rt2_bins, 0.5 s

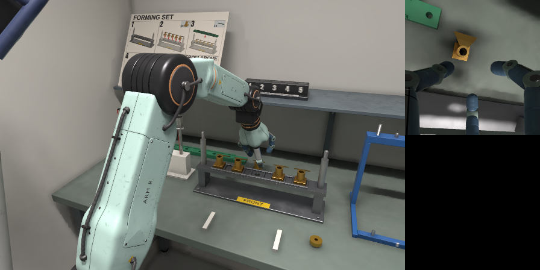R 589 -118 90, 39 -14 -91, -22 -97 5, 56, tips 0 -36 146, 31 18 147, -31 18 147. Base. Camera -235 -282 558, 82 37 -42, 40 -92 -3

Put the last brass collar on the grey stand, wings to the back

0 143 137 119 178 126 96 155 128 128 128 128 128 128 128 128 128 128 128 128
